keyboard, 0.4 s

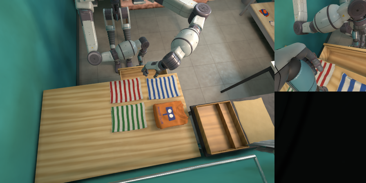R 76 1121 674, 11 64 -76, -11 77 63, 0, tips 20 52 151, 26 66 155, 6 63 153. L 132 851 440, 3 98 -17, 90 -10 -43, 44, tips 21 -26 153, 30 -90 155, 6 -90 155. Base. Camera 1814, 3 94 33, 100 -3 0

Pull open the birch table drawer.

R> a5 w30 i3 j1
